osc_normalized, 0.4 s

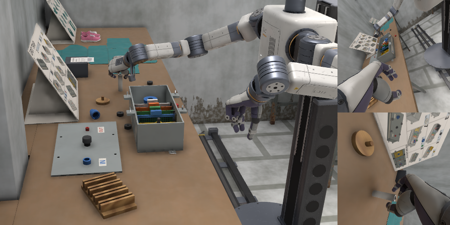R 652 -422 73, -18 -68 -71, 96 -26 1, 20, tips 15 22 124, 15 71 126, 6 43 74, -10 40 65, -21 39 59. L 380 481 219, 1 0 -100, -26 96 0, 35, tips 15 -22 125, 24 -71 125, 6 -72 126, -10 -40 66, -21 -39 59. Base. Camera 792 1525 752, -17 -90 -40, -98 18 3

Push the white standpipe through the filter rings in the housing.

[-0.004, 0.000, 0.094, 0.087, -0.020, 0.028, 0.51, 0.001, -0.010, 0.000, 0.000, 0.014, 0.000, 0.000, 0.000, 0.000, 0.000, 0.000, 0.000, 0.000, 0.000, 0.000, 0.000, 0.000, 0.000, 0.000, 0.000, 0.000, 0.27, 0.000, 0.000, 0.000, 0.000, 0.000, 0.000, 0.000, 0.000, 0.000, 0.000, 0.000, 0.000, 0.000, 0.000, 0.000, 0.000, 0.000, 0.000]
